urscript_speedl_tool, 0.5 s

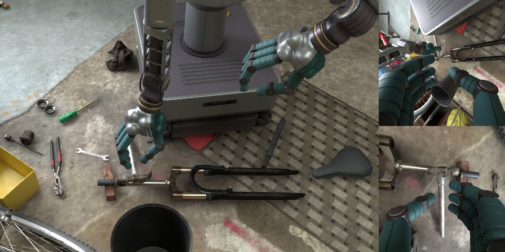R -116 1295 929, -20 95 -25, -95 -25 -17, 36, tips 0 -34 232, 37 31 235, 0 31 234, -37 31 235. L 266 871 923, -56 82 12, 80 57 -17, 35, tips 0 33 232, 37 -31 235, 0 -30 235, -37 -31 234. Camera 1402, 5 76 65, 100 -7 0

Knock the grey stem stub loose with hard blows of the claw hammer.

speedl(in_tool([-0.001, -0.001, 0.019, 0.00, 0.00, 0.00]), a=5) # right
rq_move(210) # right
set_thumb([0.000, 0.005, -0.002]) # right
set_index([0.000, 0.001, -0.002]) # right
set_middle([0.000, 0.000, 0.000]) # right
set_ring([0.000, 0.000, 0.000]) # right
speedl(in_tool([0.000, 0.000, 0.000, 0.00, 0.00, 0.00]), a=5) # left
rq_move(210) # left
set_thumb([0.000, 0.000, 0.000]) # left
set_index([0.000, 0.000, 0.000]) # left
set_middle([0.000, 0.000, 0.000]) # left
set_ring([0.000, 0.000, 0.000]) # left
